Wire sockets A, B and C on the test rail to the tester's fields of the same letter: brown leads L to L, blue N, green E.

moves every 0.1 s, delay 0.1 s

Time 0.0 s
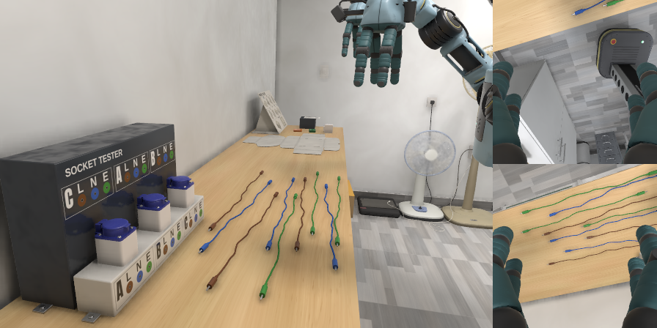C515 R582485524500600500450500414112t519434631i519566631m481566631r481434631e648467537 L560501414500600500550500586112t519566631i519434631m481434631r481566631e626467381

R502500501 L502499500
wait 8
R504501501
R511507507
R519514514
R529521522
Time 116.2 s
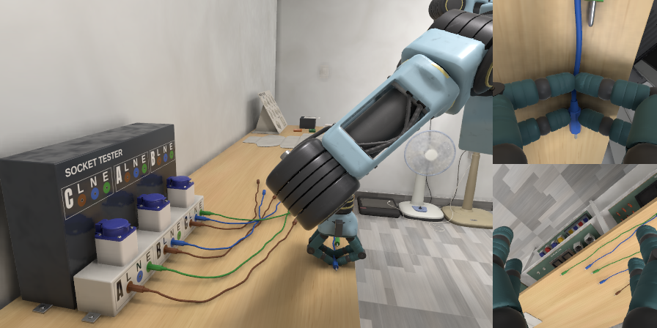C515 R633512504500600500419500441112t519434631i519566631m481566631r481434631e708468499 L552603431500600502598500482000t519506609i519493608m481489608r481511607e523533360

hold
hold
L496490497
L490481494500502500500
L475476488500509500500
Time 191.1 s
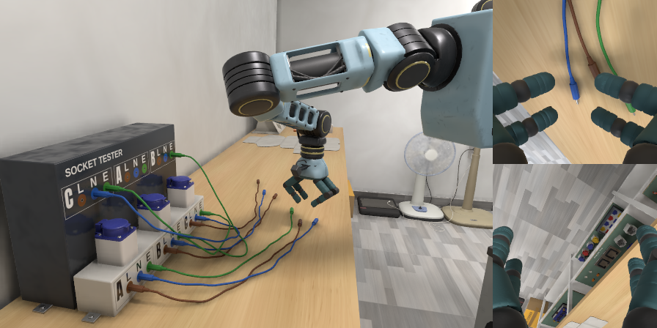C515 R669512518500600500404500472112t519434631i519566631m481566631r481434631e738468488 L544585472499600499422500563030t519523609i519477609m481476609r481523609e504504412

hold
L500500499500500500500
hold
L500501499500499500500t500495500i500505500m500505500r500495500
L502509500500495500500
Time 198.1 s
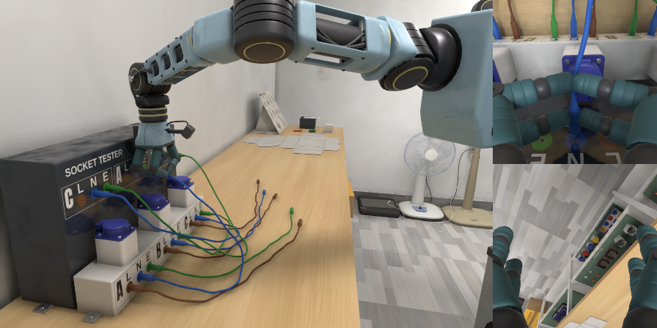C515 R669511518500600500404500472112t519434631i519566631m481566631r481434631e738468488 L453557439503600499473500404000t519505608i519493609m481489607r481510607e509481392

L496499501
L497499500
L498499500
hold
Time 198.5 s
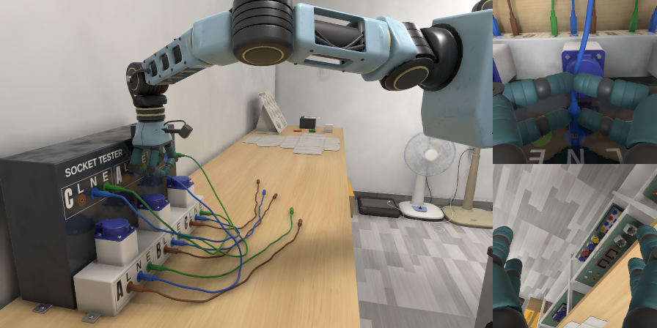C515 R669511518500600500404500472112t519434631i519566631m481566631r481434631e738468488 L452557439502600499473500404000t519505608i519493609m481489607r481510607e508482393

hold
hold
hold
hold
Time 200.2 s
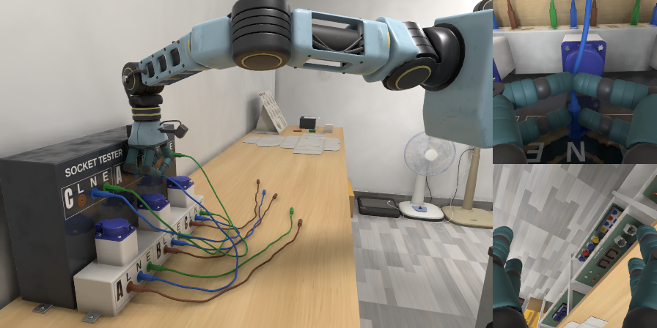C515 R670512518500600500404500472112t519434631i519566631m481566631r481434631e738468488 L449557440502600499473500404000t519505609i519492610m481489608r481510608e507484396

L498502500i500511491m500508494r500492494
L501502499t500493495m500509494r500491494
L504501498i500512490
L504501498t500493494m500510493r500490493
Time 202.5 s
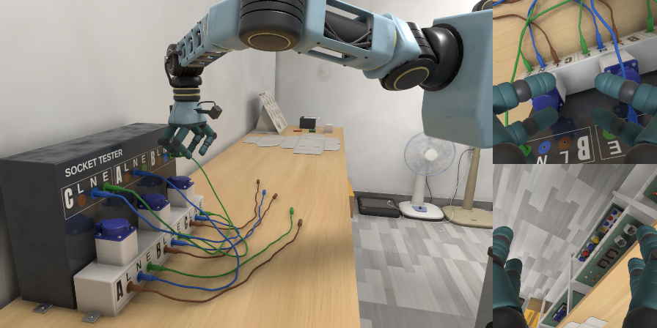C515 R669511518500600500404500472112t519434631i519566631m481566631r481434631e738468488 L471548453501600498441499419030t519523609i519477609m481477609r481523609e511477389

L548510563501537499500
L548512562501539499500
L547516561501539500500
L545523560501539500500
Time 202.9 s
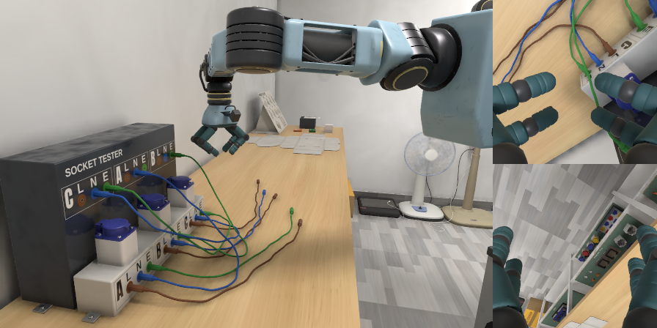C515 R669511518500600500404500472112t519434631i519566631m481566631r481434631e738468488 L487552475501600498411500454030t519523609i519477609m481477609r481523609e505487400

L544529558501539500500
L542536555501538500500e502539553
L541540553501537500500e507535553
L540542552501536500500
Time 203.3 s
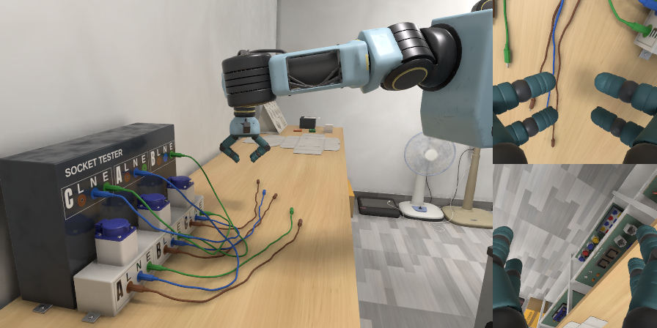C515 R669511518500600500404500472112t519434631i519566631m481566631r481434631e738468488 L502563496501600498400501499030t519523609i519477609m481477609r481523609e503502418

L540542551501533500500
L537540548501529500500
L533537544501524501500
L527530535502518501500
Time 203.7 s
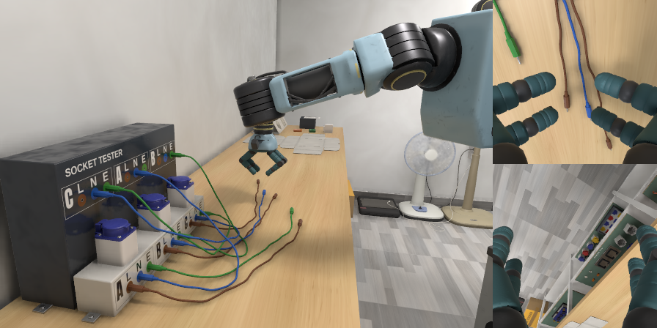C515 R669512518500600500404500472112t519434631i519566631m481566631r481434631e738468487 L516578514501600497407502538030t519523609i519477609m481477609r481523609e509513437

L520523527502513501500
L511514515
L505506506
hold
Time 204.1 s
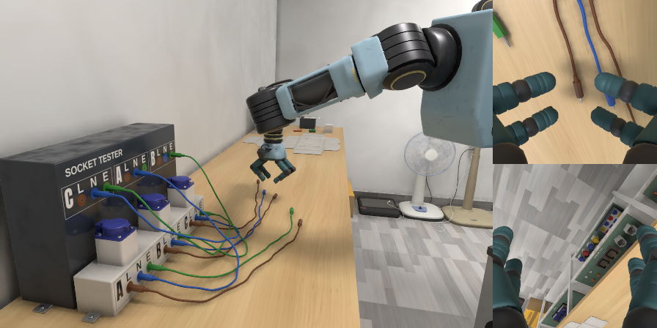C515 R669512518500600500404500472112t519434631i519566631m481566631r481434631e738468487 L523585523500600498414501551030t519523609i519477609m481477609r481523609e515519448

hold
L499500499500500500500
hold
L500499499
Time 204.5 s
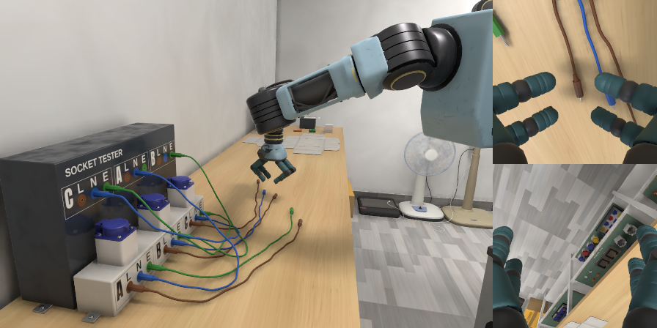C515 R669512518500600500404500472112t519434631i519566631m481566631r481434631e738468487 L523586523499600499414500551030t519523609i519477609m481477609r481523609e516519448

L500501499500499500500t500495500i500505500m500505500r500495500
L501509500500495500500
L503519502500491500500t500495500i500505500m500505500r500495500
L503527504500486500500t500498499i500503499m500503499r500497499
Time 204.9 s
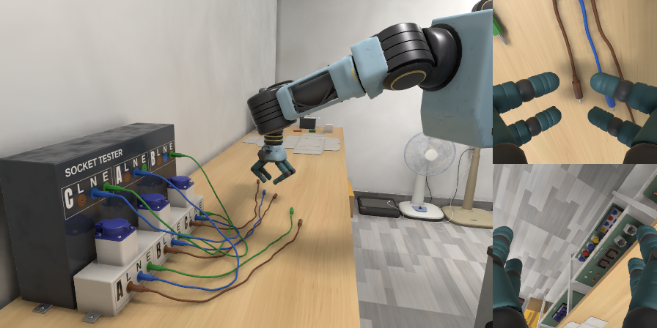C515 R669512518500600500404500472112t519434631i519566631m481566631r481434631e738468487 L523587523500600498412500548022t519519609i519481609m481480609r481519609e516519448

L504532504500484500500t500493496i500510494m500510494r500490494
L502531503500487500500t500497499i500504498m500504498r500496498
L502527501t500494497i500509495m500509495r500491495
L501521499501497501500t500502502i500496503m500497503r500504503
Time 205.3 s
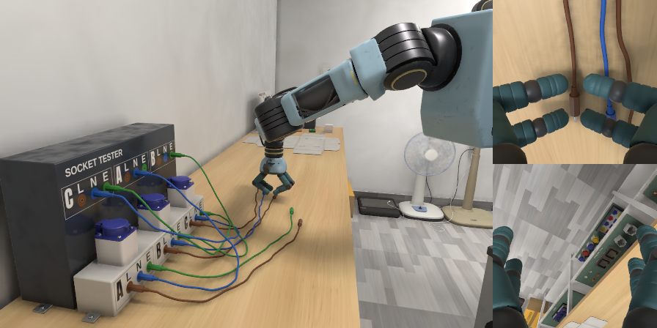C515 R669512518500600500404500472112t519434631i519566631m481566631r481434631e738468487 L524598525500600498406501533011t519514607i519487606m481487606r481513606e520523451

L501515499t500503502i500496503r500504503
L500509499
hold
hold
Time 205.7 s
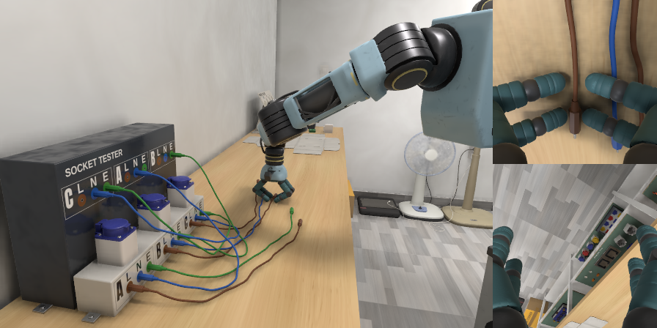C515 R669511518500600500404500472112t519434631i519566631m481566631r481434631e738468487 L524603525499600499405500532015t519516608i519485608m481485608r481515608e522526452

Lm500497502r500502502
Lt500501501
Lt500496501i500504501m500503502r500497502
Lr500496501
Lt500495501m500504501
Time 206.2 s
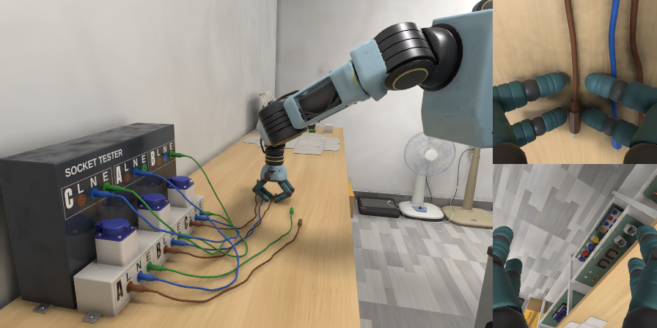C515 R669512518500600500404500472112t519434631i519566631m481566631r481434631e738468488 L524603525499600499405500532013t519514609i519486609m481486608r481514608e522526452

Lt500495500i500505500m500504500r500496500
L500503498t500495500i500505500m500499500r500501500
Lt500495500i500505500
Lt500495500i500505500
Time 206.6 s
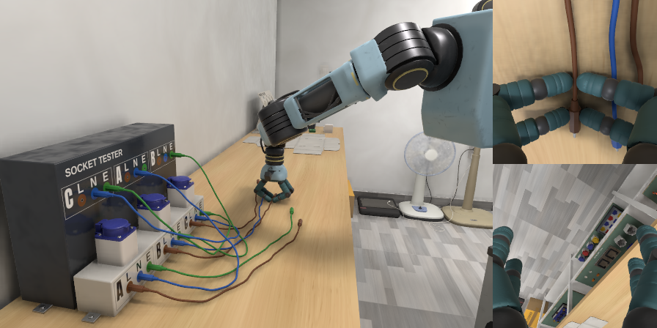C515 R669512518500600500404500472112t519434631i519566631m481566631r481434631e738468488 L524603525499600499405500532001t519508609i519491609m481488608r481512608e522526452

Lt500495500i500505500m500499501r500501501
Lt500497500
Lt500497498i500505497m500505498r500495498
Lt500494494i500510492m500511493r500489493
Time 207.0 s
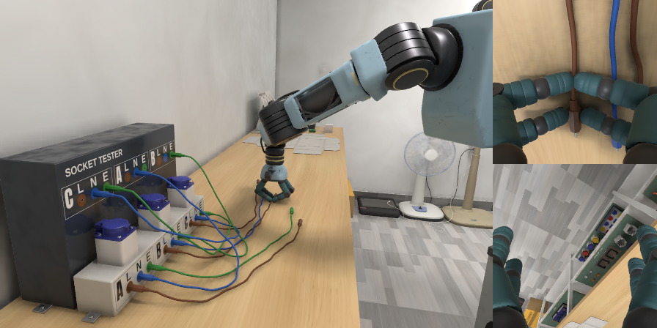C515 R669512518500600500404500472112t519434631i519566631m481566631r481434631e738468488 L524603525499600499405500532000t519506610i519492610m481487609r481513609e522526452

L499502499t500491492i500514488m500514490r500486490
hold
hold
L499489498
L498477497500499500500
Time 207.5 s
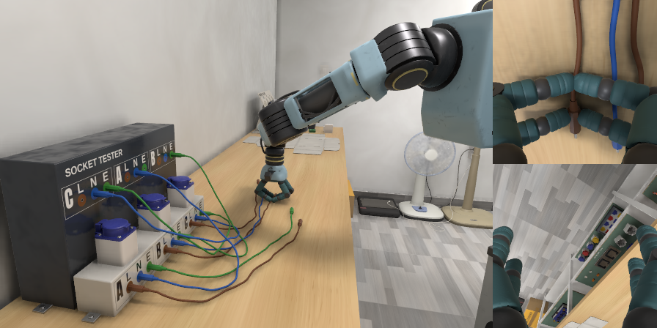C515 R669512518500600500404500472112t519434631i519566631m481566631r481434631e738468488 L524603525499600499405500532000t519506608i519493608m481489607r481510607e522526452

L493463491500493499500
L486455482500486499500
L475451469500477500500
L467449460500471500500
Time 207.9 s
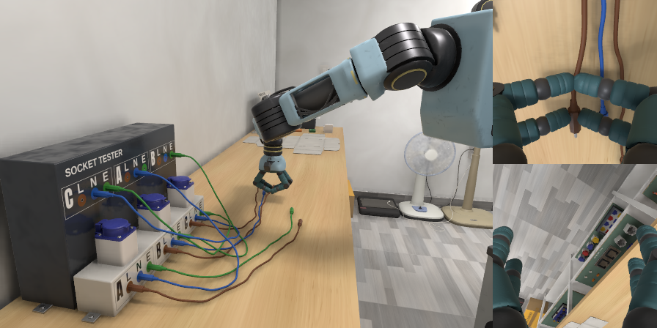C515 R669512518500600500404500472112t519434631i519566631m481566631r481434631e738468487 L522593523500600499403500525000t519506608i519493608m481489607r481510607e517522448

L461450454500465500500
L459450452500462499500
L459450451500460499500
L459450451500458499500
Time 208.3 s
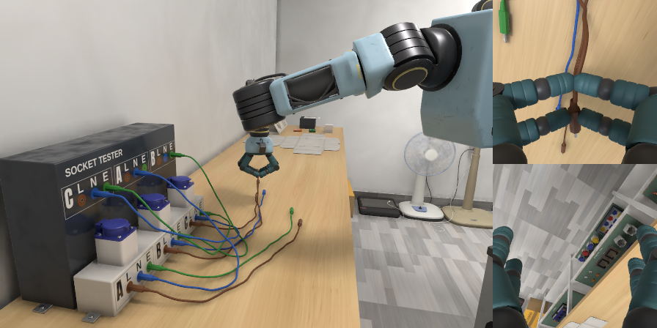C515 R669511518500600500404500472112t519434631i519566631m481566631r481434631e738468487 L509575508500600500401500486000t519505608i519493608m481489607r481510607e507513432

L459451450499457499500
L459453450499457500500
L457460447499458500500
L454469445500460500500
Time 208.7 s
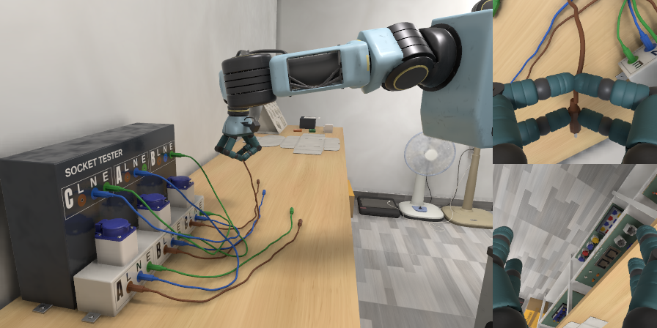C515 R669511518500600500404500472112t519434631i519566631m481566631r481434631e738468487 L495559491500600500420501440000t519505608i519493608m481489607r481510607e503500415

L452481443500463500500
L452492444500467500500
L455505454499473500500
L460514467499480501500
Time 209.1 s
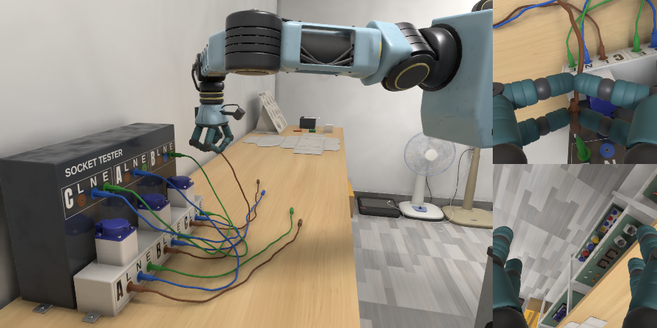C515 R669511518500600500404500472112t519434631i519566631m481566631r481434631e738468488 L478551472500600501456501410000t519505608i519493608m481489607r481510607e505486401

L469518483499488501500
L478516494
L489511499
hold
